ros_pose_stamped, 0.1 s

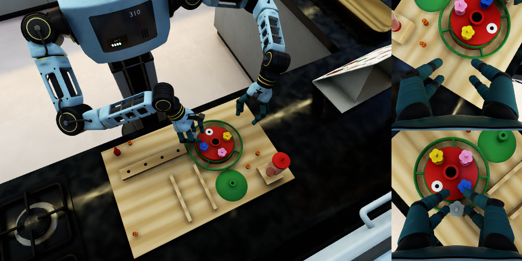R 457 95 89, 31 35 -88, 75 -66 0, 23, tips 19 -19 131, 19 19 131, -19 21 131, -19 -22 132. L 466 308 93, 25 -43 -87, -86 -51 0, 50, tips 19 33 131, 19 -33 131, -19 -33 131, -19 33 131. Base. Camera 805 -77 880, -41 20 -89, 42 91 1
right_pose: {position: {x: 0.4569, y: 0.0946, z: 0.0890}, orientation: {x: -0.884, y: -0.401, z: -0.220, w: 0.100}}
right_gripper: {position: 0.0226}
right_thumb: {thumb_x: 0.0186, thumb_y: -0.0195, thumb_z: 0.1309}
right_index: {index_x: 0.0186, index_y: 0.0193, index_z: 0.1312}
right_middle: {middle_x: -0.0186, middle_y: 0.0213, middle_z: 0.1312}
right_ring: {ring_x: -0.0186, ring_y: -0.0215, ring_z: 0.1318}
left_pose: {position: {x: 0.4660, y: 0.3082, z: 0.0931}, orientation: {x: 0.840, y: -0.477, z: 0.224, w: 0.128}}
left_gripper: {position: 0.0501}
left_thumb: {thumb_x: 0.0186, thumb_y: 0.0333, thumb_z: 0.1308}
left_index: {index_x: 0.0186, index_y: -0.0331, index_z: 0.1308}
left_middle: {middle_x: -0.0186, middle_y: -0.0333, middle_z: 0.1310}
left_ring: {ring_x: -0.0186, ring_y: 0.0330, ring_z: 0.1310}
base: {forward: 0.0000, left: 0.0000, turn_left: 0.000}

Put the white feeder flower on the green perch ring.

right_pose: {position: {x: 0.4528, y: 0.1523, z: 0.0894}, orientation: {x: -0.889, y: -0.387, z: -0.225, w: 0.098}}
right_thumb: {thumb_x: 0.0186, thumb_y: -0.0193, thumb_z: 0.1312}
right_index: {index_x: 0.0186, index_y: 0.0195, index_z: 0.1314}
right_middle: {middle_x: -0.0186, middle_y: 0.0128, middle_z: 0.1285}
right_ring: {ring_x: -0.0186, ring_y: -0.0121, ring_z: 0.1287}
left_pose: {position: {x: 0.4658, y: 0.3078, z: 0.0931}, orientation: {x: 0.840, y: -0.477, z: 0.224, w: 0.129}}
left_gripper: {position: 0.0504}
left_thumb: {thumb_x: 0.0186, thumb_y: 0.0334, thumb_z: 0.1308}
left_index: {index_x: 0.0186, index_y: -0.0333, index_z: 0.1308}
left_middle: {middle_x: -0.0186, middle_y: -0.0333, middle_z: 0.1309}
left_ring: {ring_x: -0.0186, ring_y: 0.0333, ring_z: 0.1314}
base: {forward: -0.0001, left: 0.0000, turn_left: 0.000}
